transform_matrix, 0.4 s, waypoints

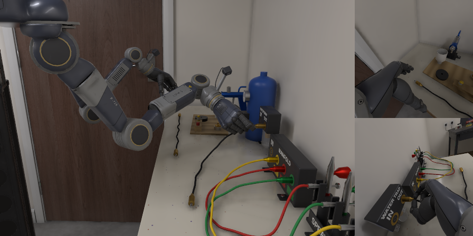R 632 -296 895, 71 -38 -59, -47 -88 0, 0, tips 17 42 106, 18 59 108, 6 45 64, -10 43 56, -22 41 51. L 550 200 917, 22 -42 -88, -88 -47 0, 96, tips 15 12 123, 21 -106 124, 4 -106 125, -13 -107 122, -28 -104 102. Base. Camera 79 -946 1179, 39 87 -29, 91 -41 0
right matrix: 0.519 -0.474 0.712 0.632 -0.278 -0.881 -0.383 -0.296 0.808 0.001 -0.589 0.895; gripper: 0.000; thumb: 0.017 0.042 0.106; index: 0.018 0.059 0.108; middle: 0.006 0.045 0.064; ring: -0.010 0.043 0.056; little: -0.022 0.041 0.051
left matrix: 0.413 -0.883 0.221 0.550 -0.777 -0.468 -0.421 0.200 0.475 0.003 -0.880 0.917; gripper: 0.096; thumb: 0.015 0.012 0.123; index: 0.021 -0.106 0.124; middle: 0.004 -0.106 0.125; ring: -0.013 -0.107 0.122; little: -0.028 -0.104 0.102
base: 0.000 0.000 0.000

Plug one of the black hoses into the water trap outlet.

right matrix: 0.526 -0.472 0.707 0.625 -0.279 -0.882 -0.380 -0.293 0.803 0.003 -0.596 0.907; gripper: 0.019; thumb: 0.017 0.023 0.106; index: 0.016 0.070 0.107; middle: 0.006 0.044 0.074; ring: -0.010 0.040 0.066; little: -0.021 0.040 0.057
left matrix: 0.413 -0.884 0.222 0.551 -0.777 -0.468 -0.421 0.200 0.475 0.001 -0.880 0.917
